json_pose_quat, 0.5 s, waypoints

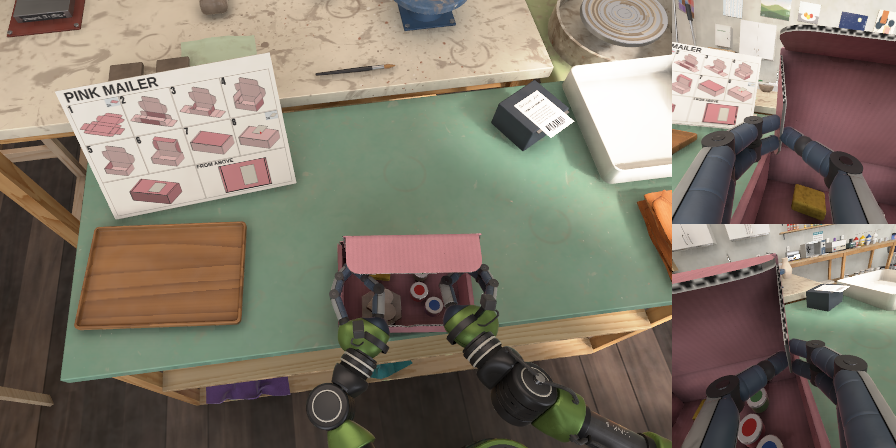R 562 -63 999, 84 -49 -25, -52 -85 -8, 0, tips 0 -3 142, 12 12 147, -12 14 145. L 643 124 999, 95 -30 9, -31 -95 5, 0, tips 0 5 144, 12 -11 147, -12 -11 145. Base. Camera 372 261 1828, 41 -16 -90, -42 -91 -3
{"right": {"position": [0.562, -0.063, 0.999], "rotation": [0.136, 0.754, -0.237, 0.598], "gripper": 0.000, "thumb": [0.000, -0.003, 0.142], "index": [0.012, 0.012, 0.147], "middle": [-0.012, 0.014, 0.145]}, "left": {"position": [0.643, 0.124, 0.999], "rotation": [0.133, 0.671, -0.086, 0.725], "gripper": 0.000, "thumb": [0.000, 0.005, 0.144], "index": [0.012, -0.011, 0.147], "middle": [-0.012, -0.011, 0.145]}, "base": [0.000, 0.000, 0.000]}

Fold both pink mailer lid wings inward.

{"right": {"position": [0.562, -0.063, 0.987], "rotation": [0.125, 0.767, -0.229, 0.587], "thumb": [0.000, 0.004, 0.139], "index": [0.012, -0.003, 0.140], "middle": [-0.012, 0.012, 0.145]}, "left": {"position": [0.637, 0.123, 0.986], "rotation": [0.137, 0.688, -0.090, 0.707], "thumb": [0.000, -0.004, 0.138], "index": [0.012, 0.000, 0.142], "middle": [-0.012, -0.004, 0.142]}}
